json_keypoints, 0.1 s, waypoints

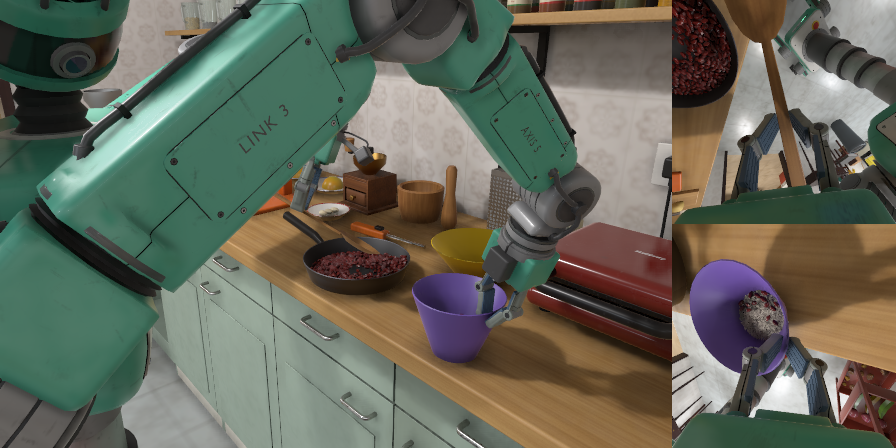R 550 -49 96, -8 33 -94, 21 -92 -34, 7. L 360 250 193, -39 -3 -92, -48 -84 24, 16. Base. Camera 140 -589 469, 30 89 -34, 94 -33 -2
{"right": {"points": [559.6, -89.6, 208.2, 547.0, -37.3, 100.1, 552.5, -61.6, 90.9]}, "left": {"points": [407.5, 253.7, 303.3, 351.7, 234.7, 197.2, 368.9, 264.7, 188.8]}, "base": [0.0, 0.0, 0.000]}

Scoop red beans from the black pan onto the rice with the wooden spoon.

{"right": {"points": [559.2, -89.2, 208.4, 547.9, -40.7, 98.8, 552.0, -59.0, 92.0]}, "left": {"points": [385.9, 298.3, 284.8, 336.9, 288.2, 175.2, 341.5, 307.6, 173.2]}, "base": [0.0, -0.7, 0.000]}
